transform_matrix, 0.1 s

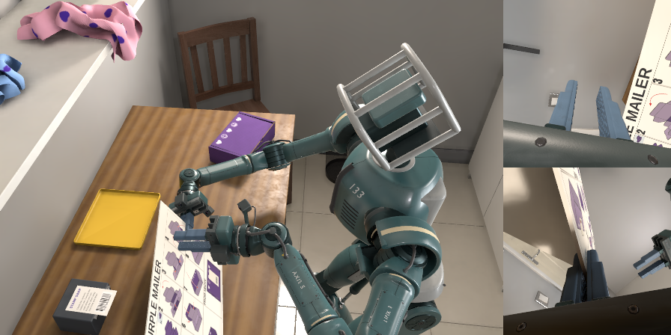R 558 11 982, -4 100 0, -88 -4 48, 3. L 527 203 1188, 97 -15 -17, -16 3 -99, 24. Base. Camera 365 863 2009, 1 -73 -68, -100 1 -2
right matrix: -0.479 -0.877 -0.044 0.558 -0.019 -0.040 0.999 0.011 -0.878 0.479 0.002 0.982; gripper: 0.003
left matrix: -0.156 -0.164 0.974 0.527 -0.988 0.029 -0.154 0.203 -0.003 -0.986 -0.167 1.188; gripper: 0.024
base: 0.000 0.000 0.000

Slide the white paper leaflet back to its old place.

right matrix: -0.471 -0.882 -0.018 0.552 -0.010 -0.015 1.000 -0.036 -0.882 0.471 -0.002 0.982; gripper: 0.000
left matrix: -0.156 -0.164 0.974 0.527 -0.988 0.030 -0.154 0.203 -0.004 -0.986 -0.167 1.188
